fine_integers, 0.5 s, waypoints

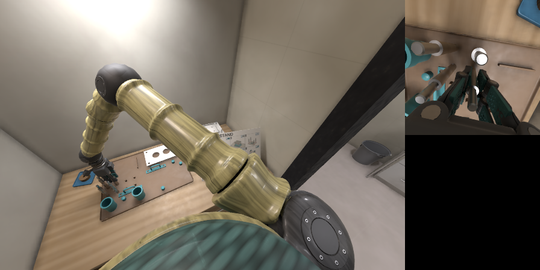R 773 152 81, 0 0 -100, 96 -30 0, 14. Base. Head -36 43. Camera 118 -48 829, 59 -42 -68, -58 -81 0
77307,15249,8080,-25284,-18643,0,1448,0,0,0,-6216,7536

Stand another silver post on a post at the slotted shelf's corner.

77266,13042,13919,-25227,-18614,17,0,9,-1,6,-6196,7530
